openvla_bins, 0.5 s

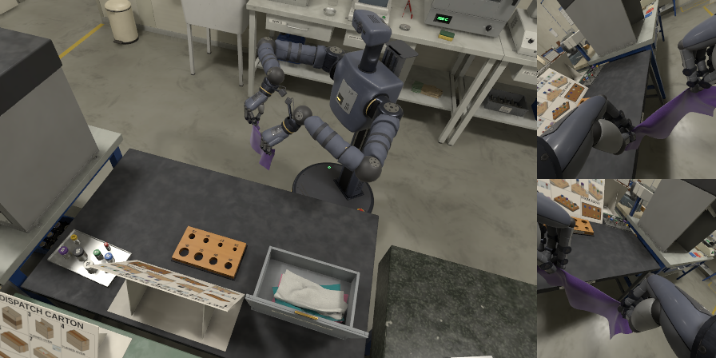R -61 -248 1524, -3 75 66, -89 28 -35, 0, tips 13 43 121, 21 44 123, 2 50 125, -11 44 119, -28 49 109. L -4 -133 1433, -15 52 84, 95 -16 26, 0, tips 16 -34 124, 21 -48 125, 3 -48 125, -13 -47 121, -28 -49 109. Base. Camera 2005, 6 -63 -77

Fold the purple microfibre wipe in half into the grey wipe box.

128 128 128 128 128 128 0 128 128 128 128 128 128 128 128 128 128 128 128 128 128 128 128 128 128 128 128 128 0 128 128 128 128 128 128 128 128 128 128 128 128 128 128 128 186 136 188
